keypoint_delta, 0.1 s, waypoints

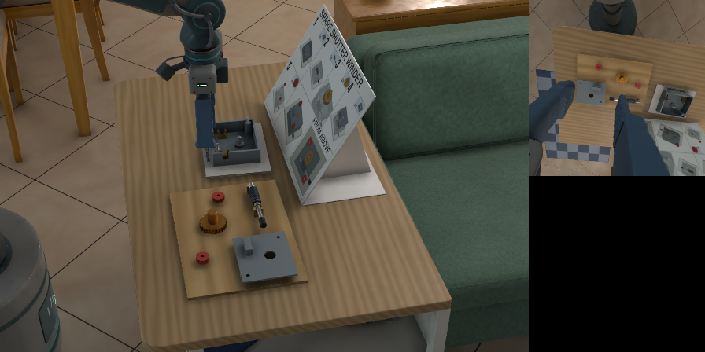R -125 950 1388, -1 100 1, -3 -1 100, 64. Base. Camera 1239, -1 61 79, 100 2 0

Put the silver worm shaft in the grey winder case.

R548567501485502560538497467 B500501500
